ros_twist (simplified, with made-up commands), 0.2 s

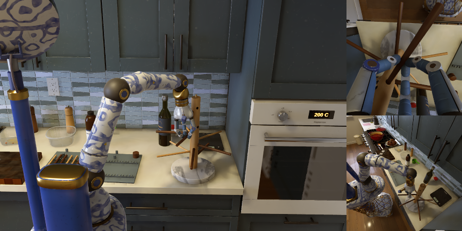R 392 -349 243, -4 -13 -99, 42 90 -14, 6, tips 0 -16 147, 6 6 144, -6 6 144. Base. Camera -969 -372 906, 92 5 -38, 7 -100 1

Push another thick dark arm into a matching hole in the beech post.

twist: {linear: {x: 0.035, y: 0.054, z: 0.003}, angular: {x: 0.20, y: -0.10, z: -0.77}}
gripper: {position: 0.000}
thumb: {thumb_x: 0.000, thumb_y: 0.000, thumb_z: 0.000}
index: {index_x: 0.000, index_y: 0.000, index_z: 0.000}
middle: {middle_x: 0.000, middle_y: 0.000, middle_z: 0.000}
cmd_vel: {linear: {x: 0.000, y: 0.000}, angular: {z: 0.00}}
